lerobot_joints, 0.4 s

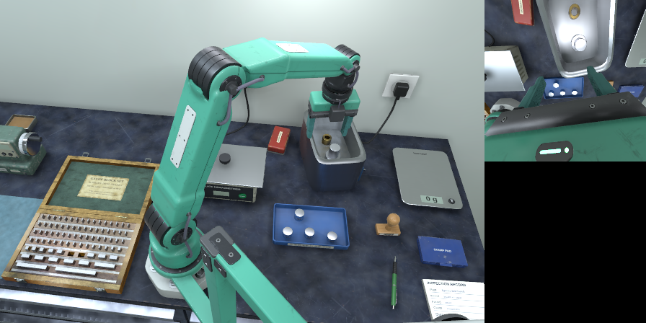R joints 2 19 94 67 -58, 463 -13 1109, 1 0 -100, 83 -56 1, 80. Camera -142 -418 1805, 40 51 -76, 78 -62 0
{"j1.pos": 1.6, "j2.pos": 18.5, "j3.pos": 94.1, "j4.pos": 66.9, "j5.pos": -57.8, "grip.pos": 73}

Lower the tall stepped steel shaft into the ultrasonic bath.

{"j1.pos": 1.5, "j2.pos": 13.0, "j3.pos": 99.0, "j4.pos": 68.0, "j5.pos": -57.7, "grip.pos": 73}
